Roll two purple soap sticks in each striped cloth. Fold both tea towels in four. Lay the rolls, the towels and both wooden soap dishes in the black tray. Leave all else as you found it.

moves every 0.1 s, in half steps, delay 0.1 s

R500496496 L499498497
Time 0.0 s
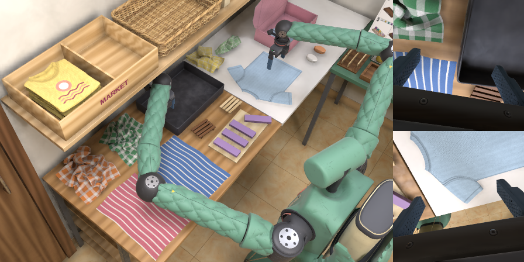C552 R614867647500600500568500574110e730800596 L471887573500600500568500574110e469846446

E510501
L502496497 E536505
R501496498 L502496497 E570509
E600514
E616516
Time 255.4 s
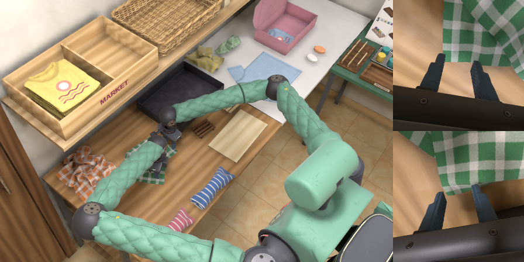C552 R481906539500600500426500567040e602832569 L470905499500600500521500598040e429801389

R503502497 L508504497
hold
hold
hold
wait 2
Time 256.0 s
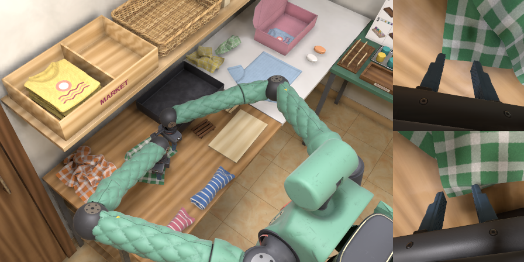C552 R481907539500600500426500567040e603832569 L472907499500600500515500599040e430802390

R501496499
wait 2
R503508500500502500500 L501508499
R504520501 L501520499
R506528503500502500500e490516493 L503528497
R504526501e490514493 L500526497
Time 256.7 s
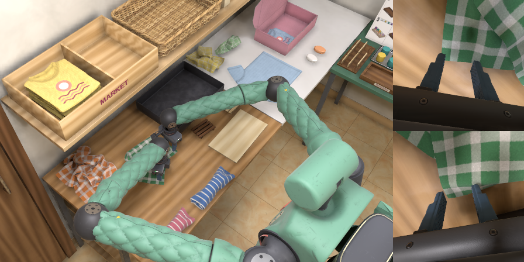C552 R481909539500600500426500568040e603834569 L472909499500600499515501599040e430804390

R504524501501502501500e490516493 L501526496
R506524500e493520493 L501524496
L503514497
R501504499
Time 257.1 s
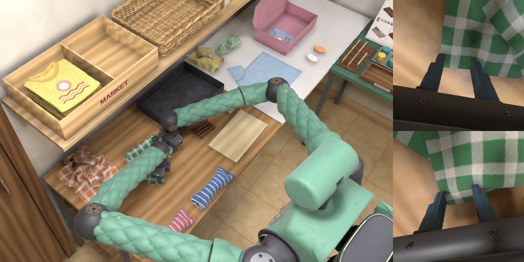C552 R482915540500600500427500568040e603835569 L472915499500600499515501599040e430807391

hold
R501498499
hold
hold
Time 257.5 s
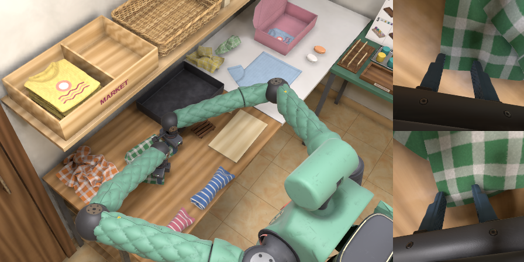C552 R482915540500600500427500568040e603836568 L472916499500600499515501599040e430807391

hold
R500498497 L501498499
R500500497 L501502499
R501502499 L501504499
R501504499 L500504497
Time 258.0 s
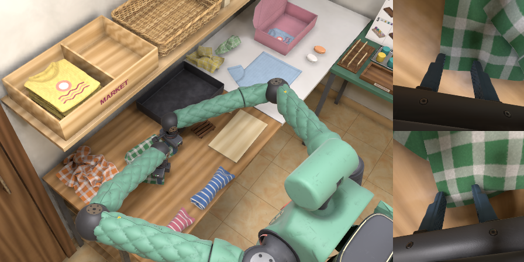C552 R482916540500600500427500568040e603836568 L472916499500600500515501599040e430808391

R501504499 L501502499
R501504499 L501502499
R501504499500502500493 L501504499500498500493
L500504500
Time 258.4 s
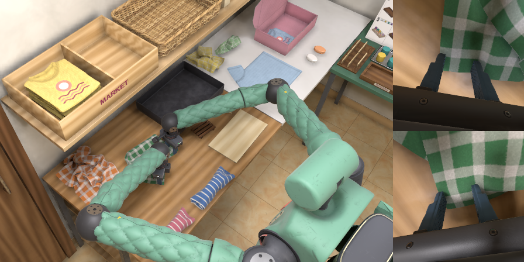C552 R482916540499600501427499569040e603836568 L472917499500600500515500599040e430808392

R500504500499500499490 L501504501500500500490
R499504501499500499494 L501504501500500500494
R499504501499500499492 L501504501500500500491
hold
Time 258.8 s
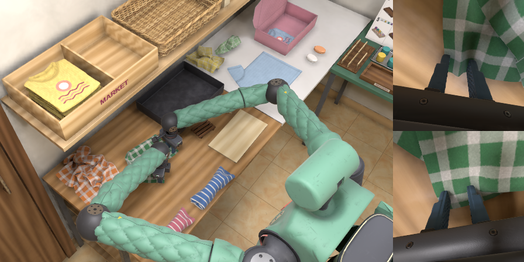C552 R482916540499600500428499569022e603837568 L472917499500600500514500599021e430809392

R500502500499500499494 L501504501500500500495
L501502501
R500504500501500499495 L501502501500500500494
R499504501 L503502503
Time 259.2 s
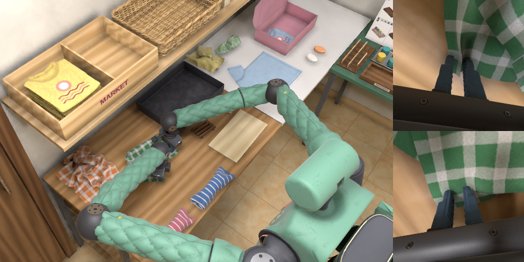C552 R481916540499600500428500569011e603837568 L472917500500600500514500599010e430809392

R499502501500500500497 L503502503500500500497
hold
R501502501499500499495 L501504501500500500495
R500502500 L501502501
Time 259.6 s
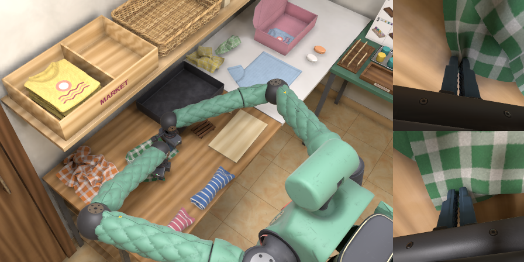C552 R481916541499600500428499569000e603837568 L472917500500600500515500599003e431809393

R500502500
hold
hold
L503504500
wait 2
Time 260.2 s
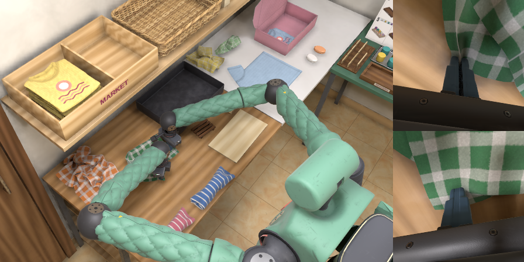C552 R480916541500600499428500569000e602837568 L472917501500600500515500599003e431809393

hold
R504488499503500500510
R508480500504500501522
R513482498504498504500
R516492498503498503533
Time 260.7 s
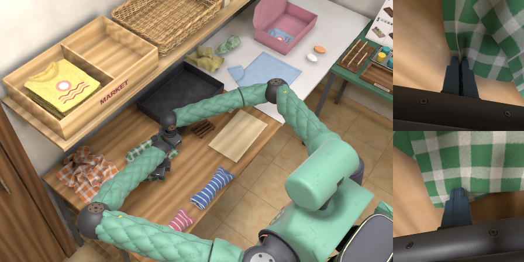C552 R481915541499600501428499569000e603836568 L472917501500600500515500599003e431809393

R517496497501500501500
R517498497501500501540
R513500498
R510502498
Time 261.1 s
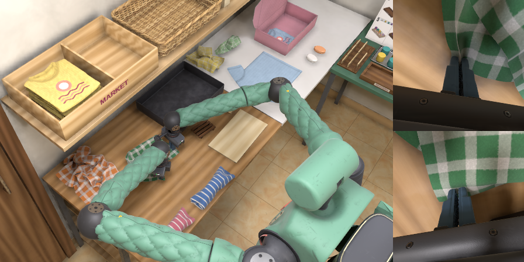C552 R484914541498600502427497568014e606835569 L472917501500600500515500599003e431809393

R504506499
R501510499
hold
R500500497
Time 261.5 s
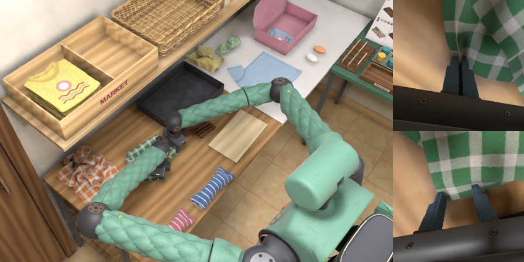C552 R485916541497600503427496568040e607836569 L472917501500600500515500599003e431809393

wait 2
R501498499
R501500499
R501502499
R501504499
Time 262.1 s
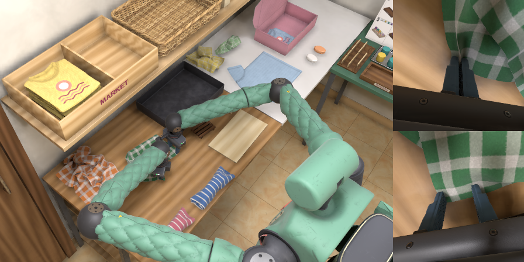C552 R485916541497600503427496568040e607837569 L472917501500600500515500599003e431809393

R501506499
hold
R501504499501500501493
hold
R500504500500502500490
R499504501501502499495
